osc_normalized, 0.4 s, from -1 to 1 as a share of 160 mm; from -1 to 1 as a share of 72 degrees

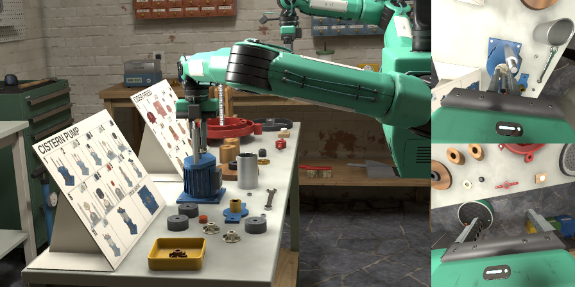R 431 -546 321, 0 0 -100, 0 -100 0, 110. L 642 19 154, -1 1 -100, -100 -1 1, 17. Base. Camera 294 1576 521, 19 -96 -23, -98 -18 -4

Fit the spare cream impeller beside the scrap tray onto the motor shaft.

[0.000, 0.000, 0.000, 0.000, 0.000, 0.000, -1.00, 0.000, -0.004, -0.099, 0.000, 0.000, 0.000, 1.00, 0.000, 0.000, 0.000]
